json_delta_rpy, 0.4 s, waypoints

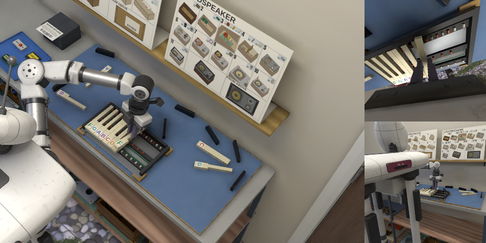R 601 -39 70, -21 3 -98, -14 -99 0, 12. Base. Camera -78 -715 1480, 48 33 -81, 65 -76 7

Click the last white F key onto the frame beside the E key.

{"arm": {"position": {"x": -7.3, "y": -7.6, "z": -1.0}, "rotation": {"roll": 0.0, "pitch": 0.0, "yaw": 8.0}, "grip": 0.00}, "base": {"forward": 0.0, "left": -0.2, "turn_left": 0.0}}
